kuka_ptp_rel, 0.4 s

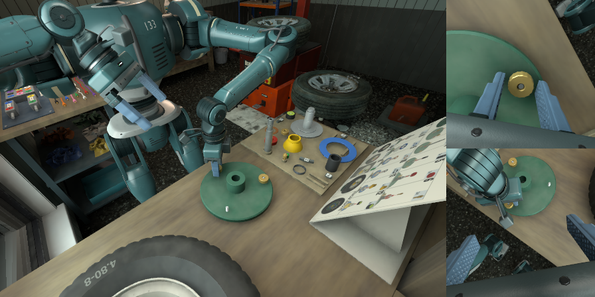R joints 102 45 -77 140 -91 74 -132, 327 -51 291, 33 42 -84, 78 -63 -1, 110. L joints 86 29 -108 113 -101 73 132, 367 79 43, -1 0 -100, -72 69 0, 39. Torso joints 434. Base. Camera 767 -158 526, -63 41 -66, 59 80 -6

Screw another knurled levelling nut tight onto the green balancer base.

L: PTP_REL {A1 0.10, A2 -0.24, A3 -0.16, A4 0.16, A5 -0.40, A6 0.22, A7 0.76}
L: GRIP(21.3)
